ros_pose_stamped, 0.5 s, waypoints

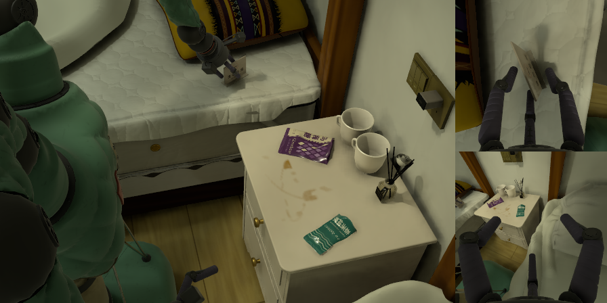R 333 -355 768, 86 41 -31, 51 -75 42, 102. L 546 525 525, 50 23 -84, 48 -88 5, 54. Camera 232 -769 1597, 16 66 -74, 97 -23 0
right_pose: {position: {x: 0.3335, y: -0.3547, z: 0.7682}, orientation: {x: 0.730, y: 0.350, z: 0.586, w: 0.004}}
right_gripper: {position: 0.1019}
left_pose: {position: {x: 0.5456, y: 0.5251, z: 0.5248}, orientation: {x: -0.927, y: -0.242, z: -0.281, w: 0.049}}
left_gripper: {position: 0.0544}

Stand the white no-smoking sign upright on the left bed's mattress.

right_pose: {position: {x: 0.3335, y: -0.3546, z: 0.7682}, orientation: {x: 0.730, y: 0.350, z: 0.587, w: 0.004}}
left_pose: {position: {x: 0.5247, y: 0.5155, z: 0.5629}, orientation: {x: -0.927, y: -0.242, z: -0.281, w: 0.049}}
